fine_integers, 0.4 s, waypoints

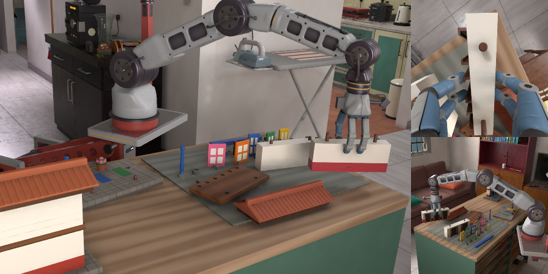R 1032 -70 133, 1 0 -100, 49 -87 0, 44, tips 18 -30 146, 18 30 146, -18 30 146, -18 -30 146. Base. Camera 1217 -1428 603, -39 86 -34, 90 43 5
103164,-6972,13285,-30372,-8017,-83,4371,1835,-3003,14630,1842,2968,14639,-1842,2978,14640,-1842,-2995,14625,0,0,0

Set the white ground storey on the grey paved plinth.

95685,-11815,17776,-29961,-9462,-99,2871,1835,-1302,14129,1842,384,13837,-1842,402,13847,-1842,-532,13842,-5,-6,1
